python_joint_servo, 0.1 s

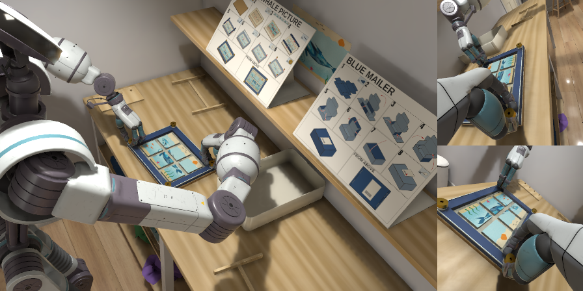R joints 69 17 -75 72 92 -65 -63, 661 109 54, 0 -1 -100, -28 96 -1, 16, tips 22 40 153, 34 76 154, 9 77 154. L joints 47 85 -75 116 95 -25 -43, 427 379 54, 0 0 -100, -53 85 0, 16, tips 22 -41 153, 33 -76 154, 9 -77 154. Torso joints 548. Base. Camera -25 -972 1342, 40 61 -68, 86 -51 5
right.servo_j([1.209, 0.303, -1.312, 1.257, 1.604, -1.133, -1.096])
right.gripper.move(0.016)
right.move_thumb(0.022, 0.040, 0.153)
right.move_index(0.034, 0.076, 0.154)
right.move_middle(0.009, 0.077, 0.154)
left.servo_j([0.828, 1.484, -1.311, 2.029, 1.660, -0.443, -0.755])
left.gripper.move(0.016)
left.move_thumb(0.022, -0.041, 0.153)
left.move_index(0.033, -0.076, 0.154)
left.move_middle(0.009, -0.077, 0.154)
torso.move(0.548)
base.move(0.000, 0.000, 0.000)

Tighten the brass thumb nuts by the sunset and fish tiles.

right.servo_j([1.202, 0.324, -1.316, 1.295, 1.573, -1.080, -1.003])
right.gripper.move(0.000)
right.move_thumb(0.024, 0.067, 0.144)
right.move_index(0.032, 0.064, 0.151)
right.move_middle(0.008, 0.067, 0.150)
left.servo_j([0.833, 1.471, -1.299, 2.007, 1.757, -0.499, -0.910])
left.gripper.move(0.001)
left.move_thumb(0.024, -0.060, 0.146)
left.move_index(0.032, -0.067, 0.151)
left.move_middle(0.008, -0.069, 0.150)
